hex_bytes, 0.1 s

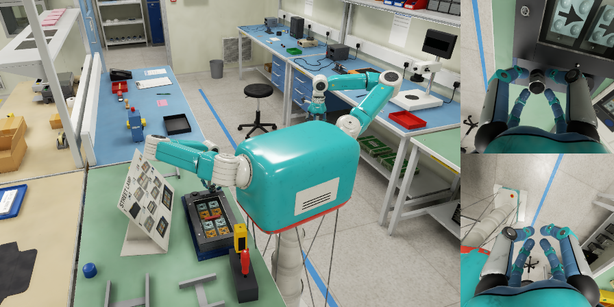R 396 761 1465, 0 100 0, 99 0 -11, 17, tips 0 -15 123, 16 0 123, 0 15 123, -15 0 123. L -111 997 1296, 1 100 -1, -26 -1 -96, 39, tips 0 26 123, 26 0 123, 0 -26 123, -27 0 123. Base. Camera 1071, -1 53 85, 100 3 0

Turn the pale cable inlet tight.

800800800800800800DDA8008008008008008008008008008008008008008017FA81581154EAFD800800800800800800800800800800800800800800800
